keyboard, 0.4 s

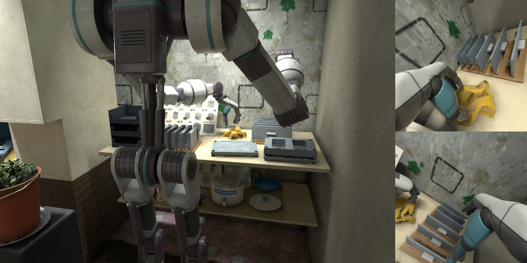R 451 234 1553, 0 100 0, 26 0 96, 119, tips 21 -14 152, 30 130 154, 6 130 155. L 206 408 1684, 1 100 -1, -84 0 -55, 60, tips 21 -18 153, 30 -98 155, 6 -98 154. Base. Camera 1253, -1 27 96, 100 3 0

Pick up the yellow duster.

L> d1 f40
